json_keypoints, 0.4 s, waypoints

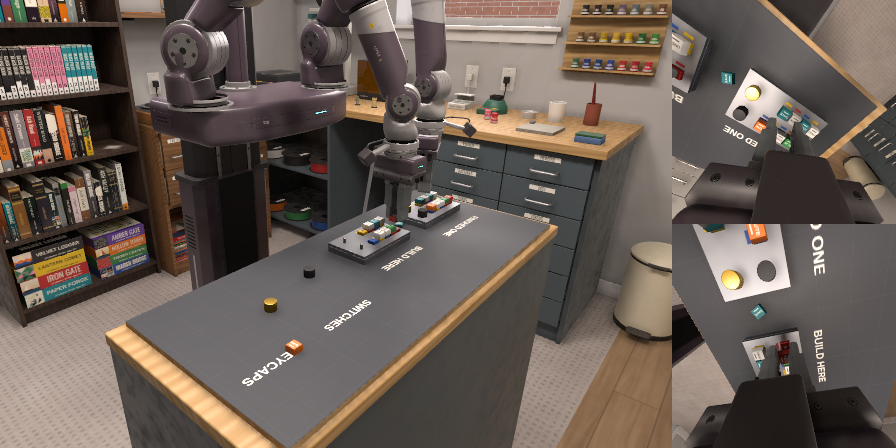R 411 21 915, 1 0 -100, 100 -2 1, 17. L 378 184 926, 1 0 -100, -43 91 -1, 23. Base. Camera 917 -755 1283, -60 69 -40, 75 66 1
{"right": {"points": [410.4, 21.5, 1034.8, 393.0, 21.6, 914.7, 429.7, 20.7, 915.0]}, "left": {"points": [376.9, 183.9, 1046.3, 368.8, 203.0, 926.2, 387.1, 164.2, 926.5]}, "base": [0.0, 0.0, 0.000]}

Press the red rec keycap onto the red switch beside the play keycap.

{"right": {"points": [412.3, 23.5, 1034.6, 403.2, 24.4, 914.5, 423.3, 24.3, 914.7]}, "left": {"points": [376.9, 182.7, 1046.4, 368.8, 201.8, 926.2, 387.1, 163.0, 926.5]}, "base": [-0.2, 0.2, 0.000]}
